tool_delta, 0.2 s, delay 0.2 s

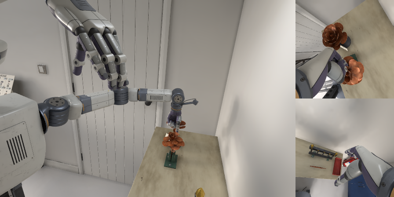R -92 94 338, 0 100 0, 86 0 -52, 96, tips 15 -12 123, 21 106 124, 4 106 125, -13 107 122, -28 104 102. L 194 581 909, -2 85 -52, -4 -52 -85, 0, tips 21 -44 80, 17 -51 126, 6 -44 74, -10 -40 66, -22 -39 60. Base. Camera 1620, 2 38 92, 100 -4 0

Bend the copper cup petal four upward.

R501500500 L526493505505483529500t500499500i501505498m500500500r500500500l500500500 B500500500
